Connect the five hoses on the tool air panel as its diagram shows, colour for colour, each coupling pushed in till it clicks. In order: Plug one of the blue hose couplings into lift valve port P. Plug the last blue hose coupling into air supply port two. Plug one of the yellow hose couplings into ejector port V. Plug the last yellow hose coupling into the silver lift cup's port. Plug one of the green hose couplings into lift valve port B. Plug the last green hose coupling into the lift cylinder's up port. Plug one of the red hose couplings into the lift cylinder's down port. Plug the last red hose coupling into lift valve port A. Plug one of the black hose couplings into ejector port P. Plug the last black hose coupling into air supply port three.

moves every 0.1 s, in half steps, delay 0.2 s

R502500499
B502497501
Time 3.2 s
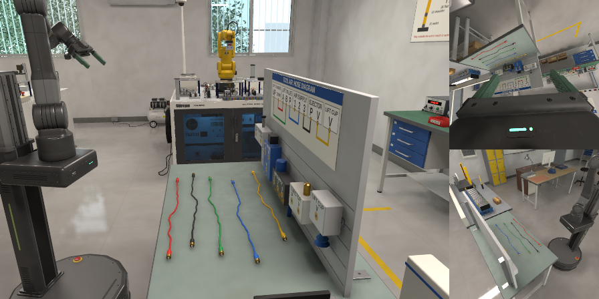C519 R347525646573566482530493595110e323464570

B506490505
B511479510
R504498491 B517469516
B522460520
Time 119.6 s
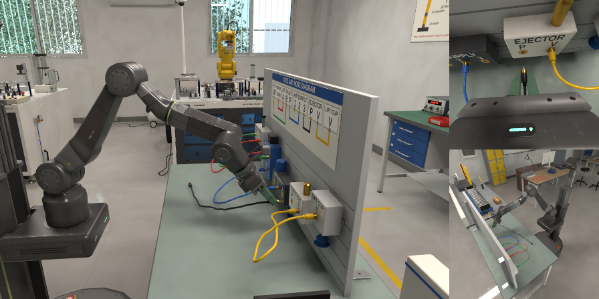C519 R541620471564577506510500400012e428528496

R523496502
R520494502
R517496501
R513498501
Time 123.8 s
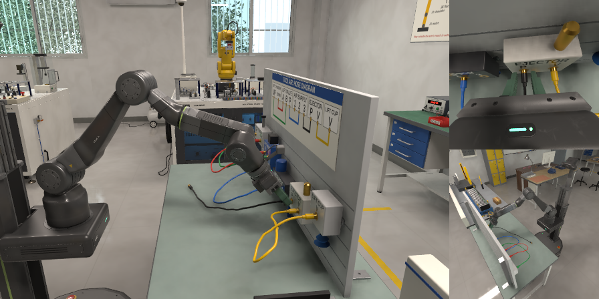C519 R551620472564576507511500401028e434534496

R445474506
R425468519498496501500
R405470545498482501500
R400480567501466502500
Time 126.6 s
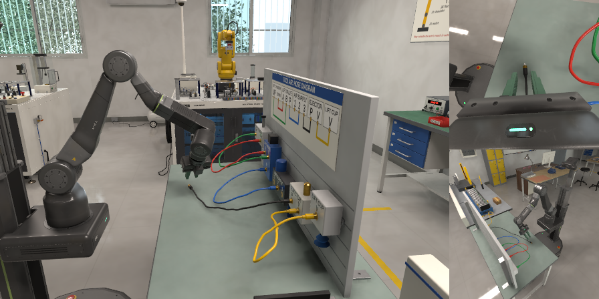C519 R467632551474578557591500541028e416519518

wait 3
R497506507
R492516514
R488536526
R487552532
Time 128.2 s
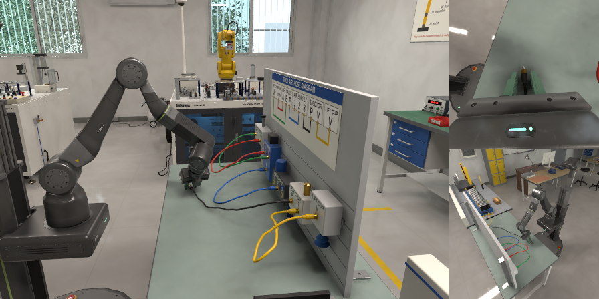C519 R465647558474578557591500541028e424525523

hold
hold
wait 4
R497492499
R493480497
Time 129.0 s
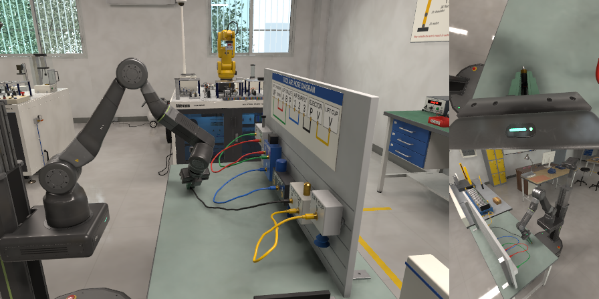C519 R465647558474578557591500541012e424526523

R485454488
R479434473500506500500
R481434443500522500500
R491444421500538500500
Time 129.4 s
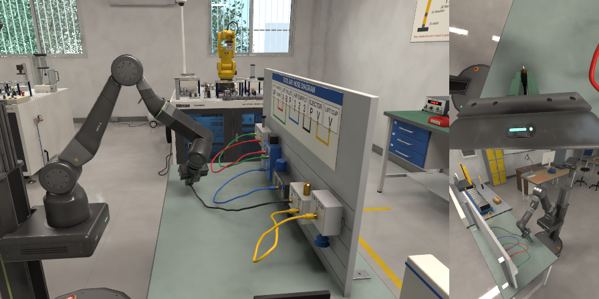C519 R463640556475578557592500540012e420523522

R507460413501550502500
R521474416500556500500
R533484421500558500500
R541488422500558500500
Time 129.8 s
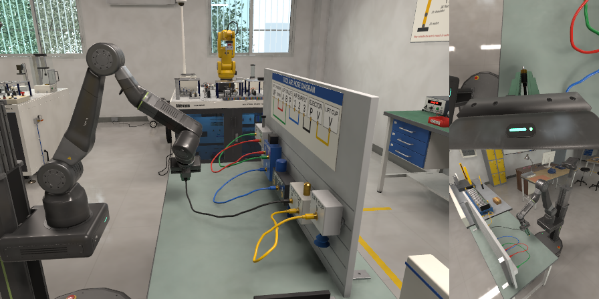C519 R463630542490578562599500516012e408514512

R549492427497560499500
R553496429496560500500
R556496432494560501500
R562498433493558504500
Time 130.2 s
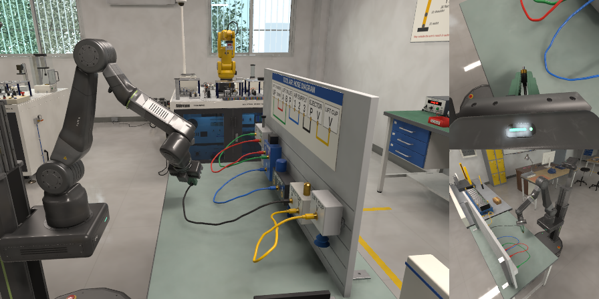C519 R473628524520578559595500467012e402511505

R565500438490558506500
R568500443489558509500
R571500451489558509500
R573500454491558508500
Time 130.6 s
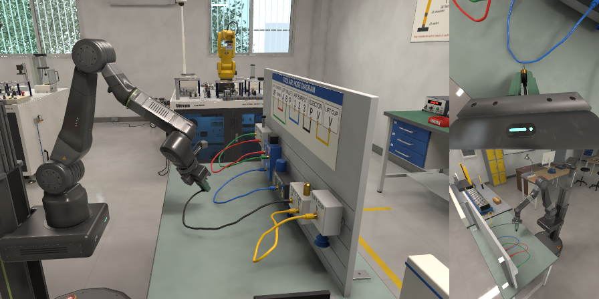C519 R487628510539582541572501430012e402511503

R576502460495560508500
R582500465496558505500
R596500473498552504500
R607500478497542499500
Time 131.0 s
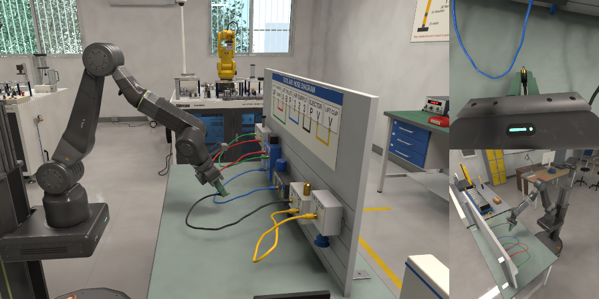C519 R504628501546587519535501406012e408514506

R609500489500526488500
R600496499501510476500
R580494504503502475500
R557494504500500481500
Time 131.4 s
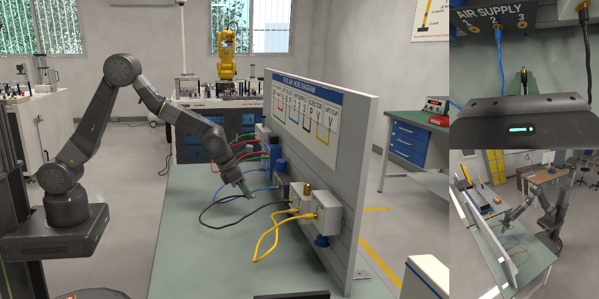C519 R524628497551586506511500401012e421522509

R533496503
R517498504500498496500
hold
hold
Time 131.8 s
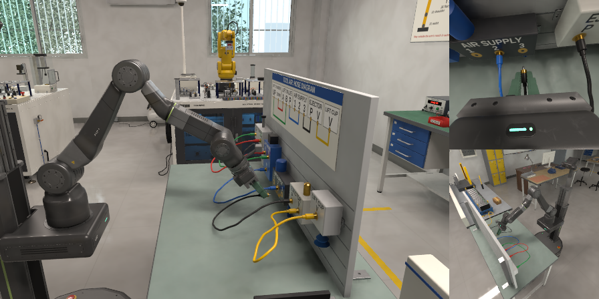C519 R537627498562578506510500400012e427526509

hold
hold
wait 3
R506498501
R514498500500502500500
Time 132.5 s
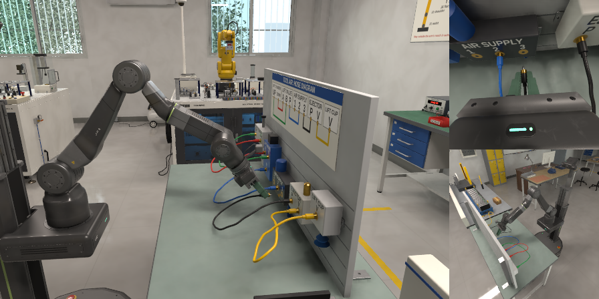C519 R538628498563578506510500401012e428527509

R521498499
R522496501
R520496502
R517498501
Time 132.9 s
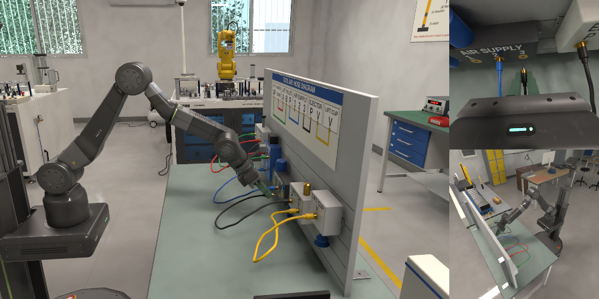C519 R542627498563578506509500400012e429528509

R514498500
R512498500
R510498501
R511498503
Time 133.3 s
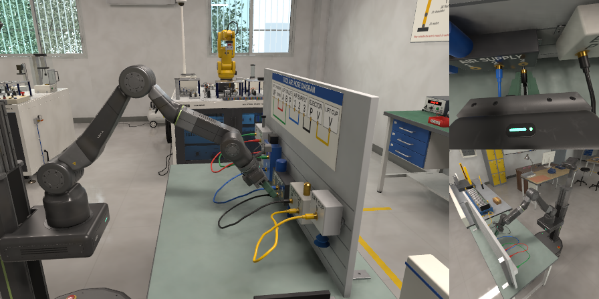C519 R546627498563578506510500400012e432531509

R513498501501500497500
R515498502
R517500501500500496500
R522500501
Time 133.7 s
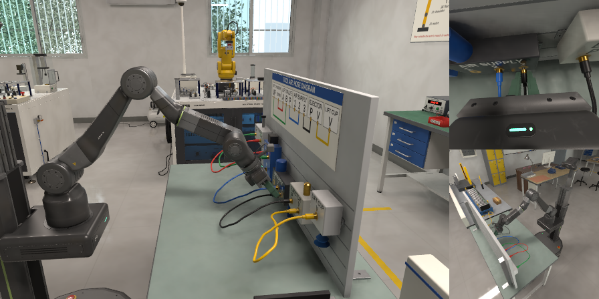C519 R547627499563578506510500400012e433532509

R525500503
R530500503501500494500
R524500501
R527500502
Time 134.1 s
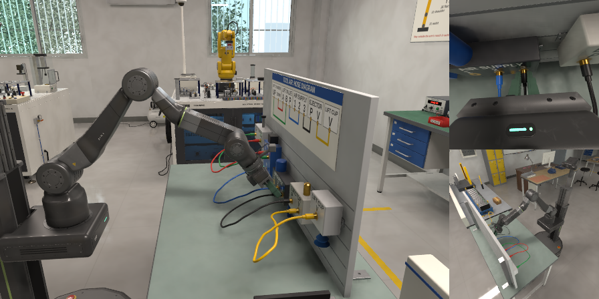C519 R549627499563578506510500400012e435533510

hold
hold
R513498501500502496500
R502498499499502498500
R494498499
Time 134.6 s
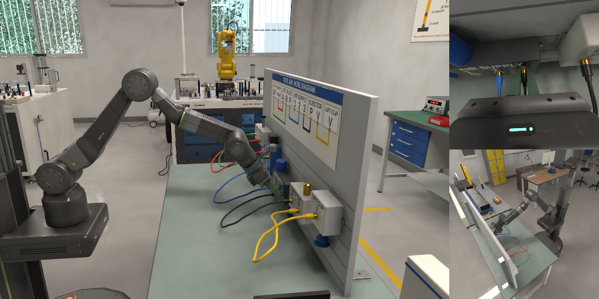C519 R549627499562578507510501400012e435534509

R490498499
R490498499500500500500
hold
hold
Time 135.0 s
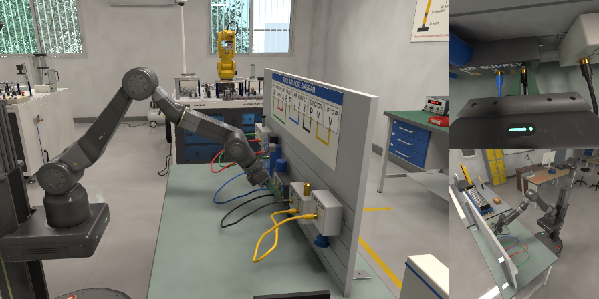C519 R549627499563577506509500400012e434532510

R497496499500500500500 B500500500
hold
hold
hold
R498498501
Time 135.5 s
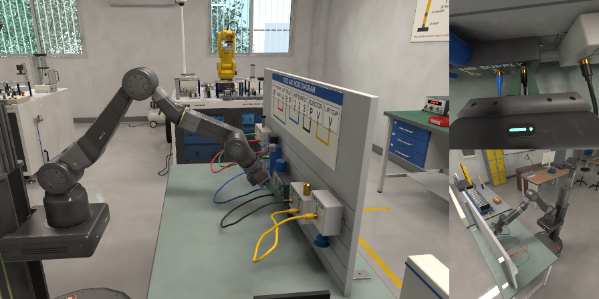C519 R549627499563577506510500400012e434532509

hold
hold
hold
R497498499500500500516
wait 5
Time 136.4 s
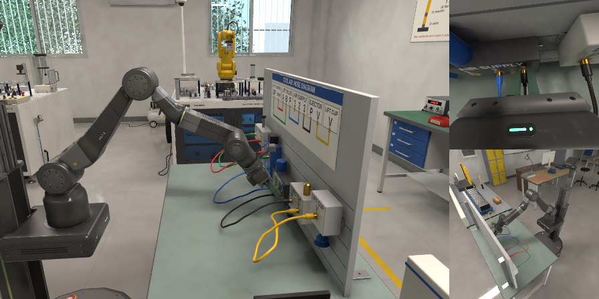C519 R549627499563577506509500400023e434533509

hold
R493494500
R481490500
R463472497
R446450496
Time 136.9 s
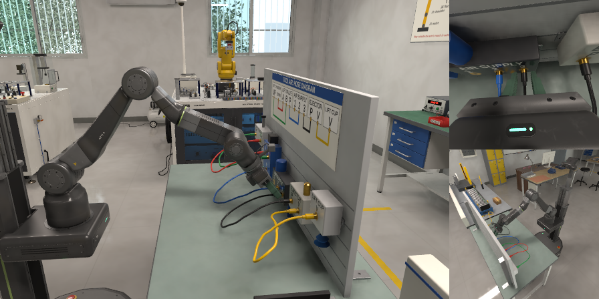C519 R548627499563577506509500400028e434532509

R426428494499500503500
R413410493499500506500
R410396492500500507500
R414390495499500510500
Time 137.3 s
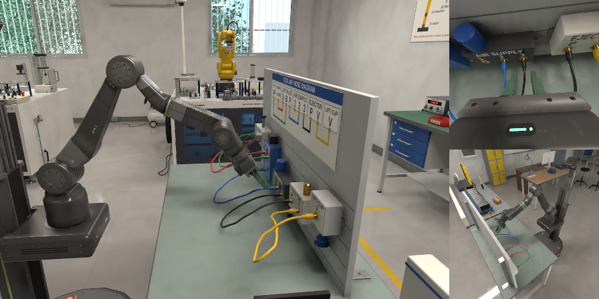C519 R535615497562578506509500400028e423523509

R426390494500500512500
R439396496500500512500
R455412495498498508500
R467432497499498506500
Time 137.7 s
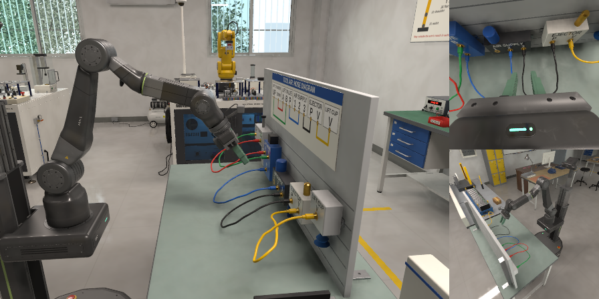C519 R518592496557582506510500400028e402511508

R480456498
R490478499
R496490500
hold
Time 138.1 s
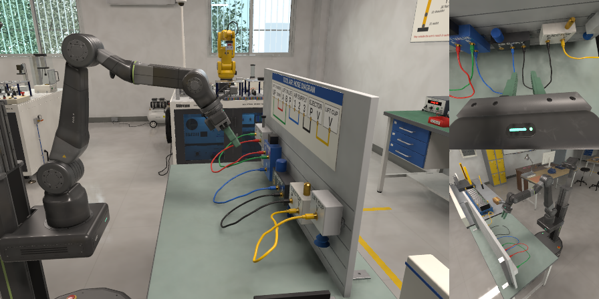C519 R512580495554584506510500401028e392507508

hold
hold
hold
hold
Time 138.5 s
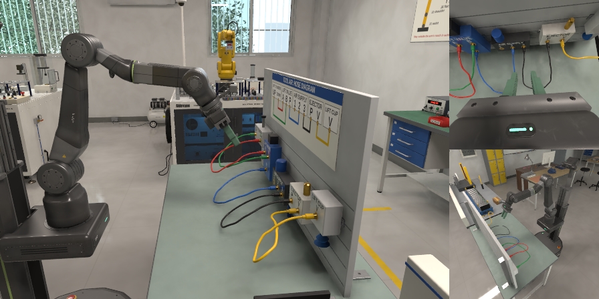C519 R512579495554584506510500401028e392507508

hold
hold
hold
hold
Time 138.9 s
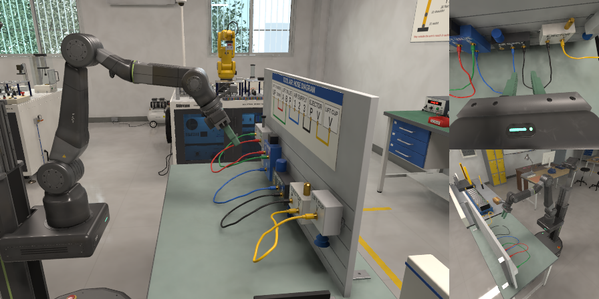C519 R512579495554584506510500401028e392507508

hold
hold
hold
hold
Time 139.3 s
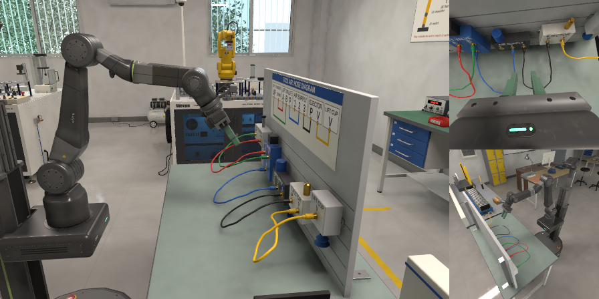C519 R512579495554584506510500401028e392507508

done
